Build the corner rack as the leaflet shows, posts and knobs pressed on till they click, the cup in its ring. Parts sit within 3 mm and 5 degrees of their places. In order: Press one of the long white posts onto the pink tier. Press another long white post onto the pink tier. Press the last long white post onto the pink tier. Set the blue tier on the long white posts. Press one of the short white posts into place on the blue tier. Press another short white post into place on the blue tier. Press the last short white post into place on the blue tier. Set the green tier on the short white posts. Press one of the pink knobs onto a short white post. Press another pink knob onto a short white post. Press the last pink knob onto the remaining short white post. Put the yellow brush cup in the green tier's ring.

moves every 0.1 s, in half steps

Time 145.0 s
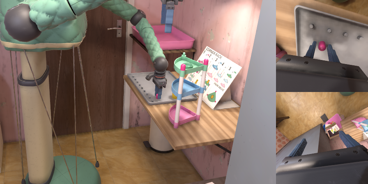C525 R521567518500600500497500600110e406565510 L539726719500600500470500595038e501627832

L499500503
L498498501500502500462
hold
hold
hold
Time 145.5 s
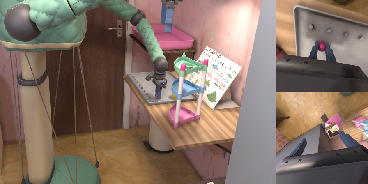C525 R521567518500600500497500600110e406565510 L540727719500600500471500596023e501627832

hold
hold
L499472503
L500444500
L505412496
L508396492
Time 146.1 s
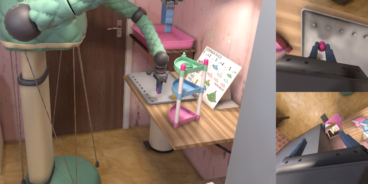C525 R521566518500600500497500600110e406565510 L540714719500600500471500596023e503623834

L511386491
L512386488
L515384485
L517386484500498500500
L516388482
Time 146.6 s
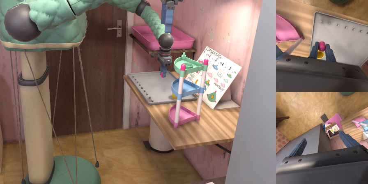C525 R521567518500600500497500600110e406565510 L545686715500600500470500595023e508610835

L518388482
L521386478
L523388477
L525390477
L528392473
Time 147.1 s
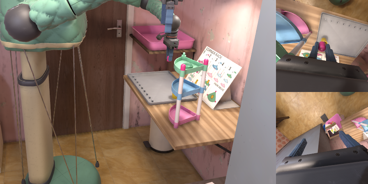C525 R521567518500600500497500600110e406565510 L551658709500600500470500595023e515597831

L533394469
L535398464
L541406459
L544426454
L544452454
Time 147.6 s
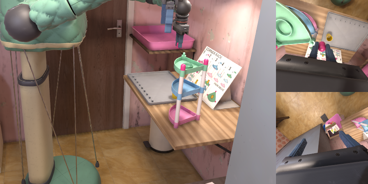C525 R521567518500600500497500600110e406565510 L562635698500600500470500596023e523586821

L541478459
L531502470
L518514482
L506512493
hold
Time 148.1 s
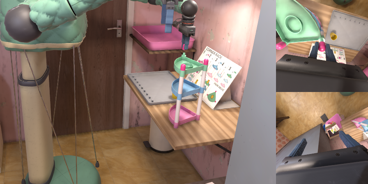C525 R521567518500600500497500600110e406565510 L568636692500600500470500595023e527585812

hold
hold
hold
hold
hold
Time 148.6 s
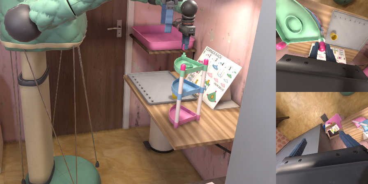C525 R521567518500600500497500600110e406565510 L568636692500600500470500595023e527585812

hold
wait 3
L495496504
hold
hold
hold
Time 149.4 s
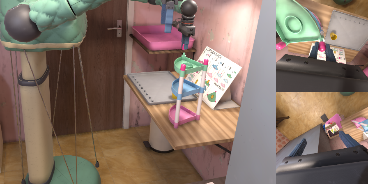C525 R521566518500600500497500600110e406565510 L568636692500600500470500595023e527585812

L497508503
L497518503
L497524503
L499520503
L498520501
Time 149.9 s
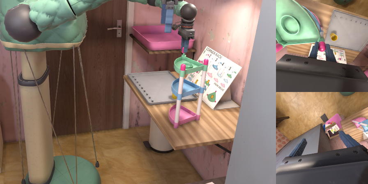C525 R521566518500600500497500600110e406565510 L568641692500600500470500595023e526587812

L498518501
L497520503
L497518503
L497518503
L497522503
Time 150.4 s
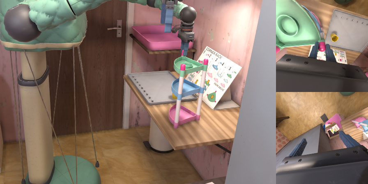C525 R521566518500600500497500600110e406565510 L568645692500600500470500595023e526589812

L497522503
hold
hold
hold
hold
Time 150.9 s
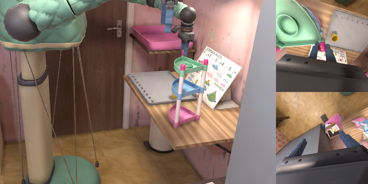C525 R521567518500600500497500600110e406564510 L568645692500600500470500595023e526590812

hold
hold
L496508502
L496498502501500502514
L497496503
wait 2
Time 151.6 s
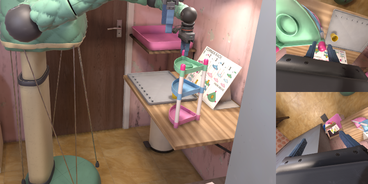C525 R521567518500600500497500600110e406565510 L568645692500600500470500595037e526589812

L493490503
L495470504
L501450508
L519450525
L532470545
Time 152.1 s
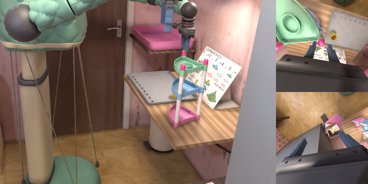C525 R521566518500600500497500600110e406565510 L569638694500600500470500595037e526585813

L536508565
L528544573500500500540
L518572568500500500540
L507586560500500500540
L497594551499500498539
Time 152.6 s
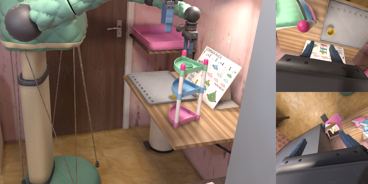C525 R521566519500600500497500600110e406565510 L576649710499600500470500595063e521590824

L492600544
L488600540
L487600536
L484602535
L483602533500500500500
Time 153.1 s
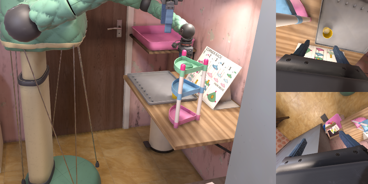C525 R521567518500600500497500600110e406565510 L574676719500600500470500595080e514602831

L483596527
L481590523
L484574518
L486560514
L489546511
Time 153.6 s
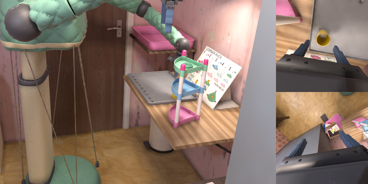C525 R521566518500600500497500600110e406565510 L570698725500600500470500595080e510611832

L493530509
L496514506
hold
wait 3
L498498501
L500498500
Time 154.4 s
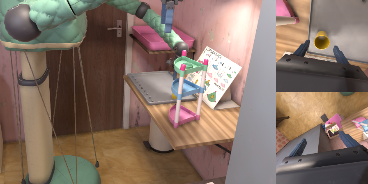C525 R521566518500600500497500600110e406565510 L569703725500600500470500595080e509613832

hold
hold
hold
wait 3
L496520502
L496542502500502500500
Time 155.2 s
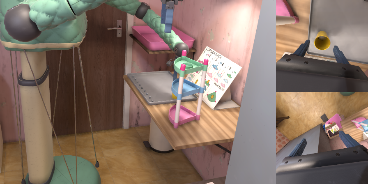C525 R521566518500600500497500600110e406565510 L569706725500600500470500595080e509614832

L496552502
L499544503
L499534503
L497520503
L497508503
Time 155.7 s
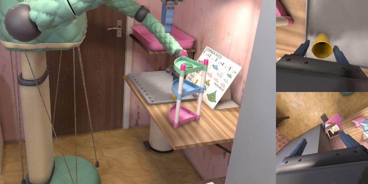C525 R521567518500600500497500600110e406565510 L569715725500600500471500596080e508619829

hold
L498498501
L498498501500500500497
hold
hold
L499496503498500501497
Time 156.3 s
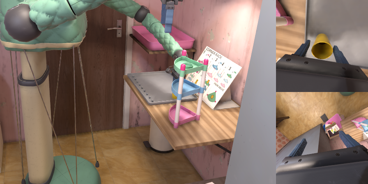C525 R521567518500600500497500600110e406565510 L569715725500600500471499596077e508619829

hold
L497496503500500500497
L496498502
L498498501499500498497
hold
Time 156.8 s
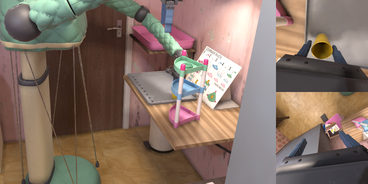C525 R521566518500600500497500600110e406565510 L569715725500600500471500596068e508619829

L498496501500500500497
hold
L498498501500500500497
hold
L497498503500500500497
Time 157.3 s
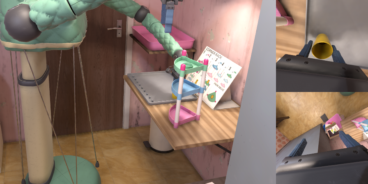C525 R521567518500600500497500600110e406565510 L569715725500600500471500596062e508619829

hold
L499496503500500500497
hold
L498496501500500500497
hold
hold
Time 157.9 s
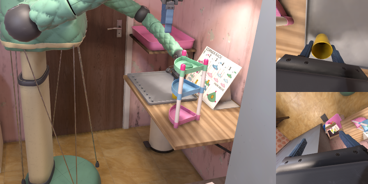C525 R521567518500600500497500600110e406565510 L569715725499600500471500596057e508619829

hold
hold
L499474503
L500448500
L512422493
L520406485
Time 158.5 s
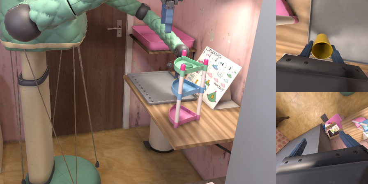C525 R521566518500600500497500600110e406565510 L571704724500600500471500596057e509615830

L528396478
L529394475
L529392471
L526396470
L525392466
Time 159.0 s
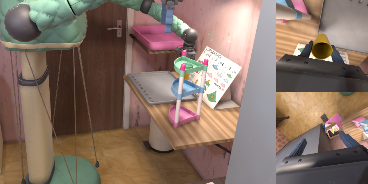C525 R521567518500600500497500600110e406565510 L579678717499600500471500596057e516603827

L520398466
L521394461499498498500
L517398456
L512400452
L511400448
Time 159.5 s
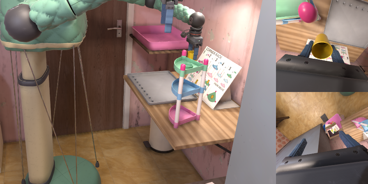C525 R521566518500600500497500600110e406565510 L584652705500600500470500596057e523592819

L507404443
L503408438
L492416430
L483424423
L473438414
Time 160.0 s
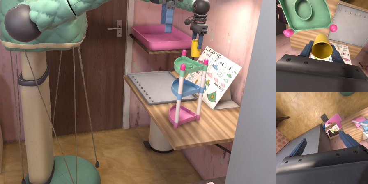C525 R521567518500600500497500600110e406565510 L583631687500600500470500596057e530582805

L464454409
L454476411
L449494419
L451512434
L460520450498500501500
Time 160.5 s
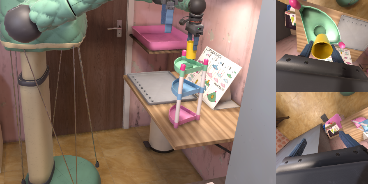C525 R521567518500600500497500600110e406565510 L572629666500600500470500596057e534580789

L470520469
L480516482
L486510493
hold
hold
hold
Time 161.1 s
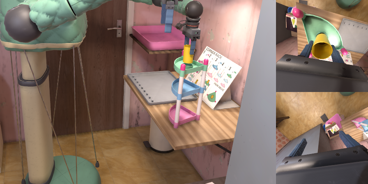C525 R521566518500600500497500600110e406565510 L569632662500600500470500596057e534582785

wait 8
L497496503
hold
hold
hold
L497506503
L498516505
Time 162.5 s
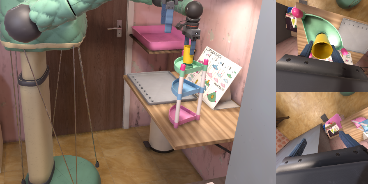C525 R521566518500600500497500600110e406565510 L569633662500600500470500596057e534583785

L500518504
L499512503
L498508501
L496506502
L497502503
